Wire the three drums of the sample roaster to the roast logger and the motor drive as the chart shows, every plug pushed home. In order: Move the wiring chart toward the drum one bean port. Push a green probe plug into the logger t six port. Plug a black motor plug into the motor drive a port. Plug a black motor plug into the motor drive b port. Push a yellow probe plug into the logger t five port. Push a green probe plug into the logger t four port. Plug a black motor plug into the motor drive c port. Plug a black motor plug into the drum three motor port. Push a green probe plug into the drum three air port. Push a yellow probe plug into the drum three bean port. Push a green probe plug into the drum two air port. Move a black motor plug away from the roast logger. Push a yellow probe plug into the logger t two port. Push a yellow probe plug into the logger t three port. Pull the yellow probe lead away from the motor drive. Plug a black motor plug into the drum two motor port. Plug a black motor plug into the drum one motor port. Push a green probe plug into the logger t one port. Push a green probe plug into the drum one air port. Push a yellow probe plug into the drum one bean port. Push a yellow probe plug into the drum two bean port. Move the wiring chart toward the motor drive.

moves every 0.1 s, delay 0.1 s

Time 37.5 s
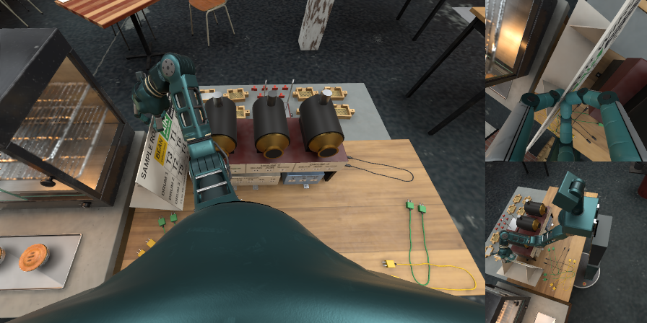C561 R427628358472596498596528502001t500490652i507504641m493504641e479612306 E497560

R497512512
R498519505
R498523499500500499500
R494521498501500498500
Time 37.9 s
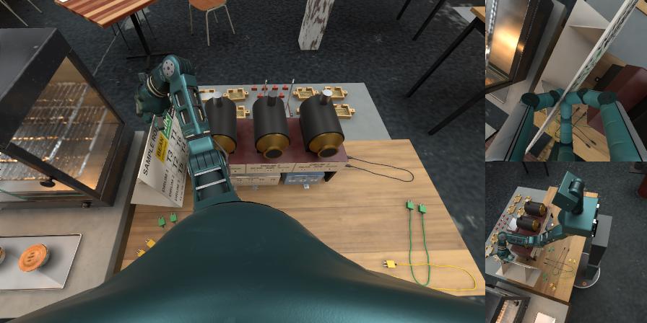C561 R426635359473596498596527501001t500490652i507504641m493504641e478612304 E497560

R487516498501500495500
R481512499500500493500
R476507500500500491500
R476507500501500490500
